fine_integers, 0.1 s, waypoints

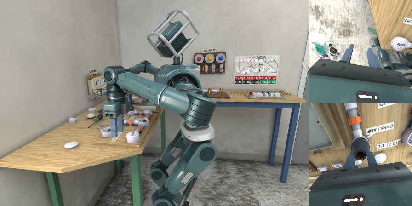R 324 -225 945, 0 0 -100, 26 97 0, 32. L 325 384 1002, 5 -1 -100, -31 -95 0, 42. Base. Camera 220 1024 1277, -5 -96 -26, -100 7 -4
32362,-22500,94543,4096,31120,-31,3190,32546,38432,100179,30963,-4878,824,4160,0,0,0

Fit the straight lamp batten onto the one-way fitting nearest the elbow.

32223,-22423,93509,4091,31148,64,76,32593,38453,100177,30959,-4823,910,4160,-55,-11,-4
